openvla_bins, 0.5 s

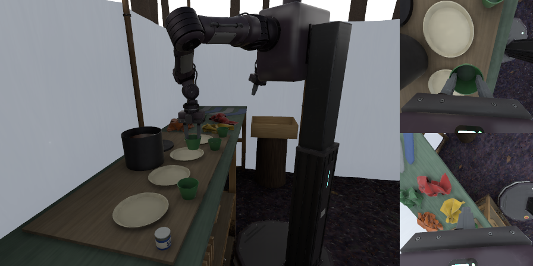R 362 -269 1452, -16 84 51, 63 49 -60, 0. L -31 21 968, 4 95 31, 97 4 -25, 45. Base. Camera 1266, -4 -95 -30

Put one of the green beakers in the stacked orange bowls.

128 128 128 128 128 128 0 54 77 131 128 130 128 110 128 128 128
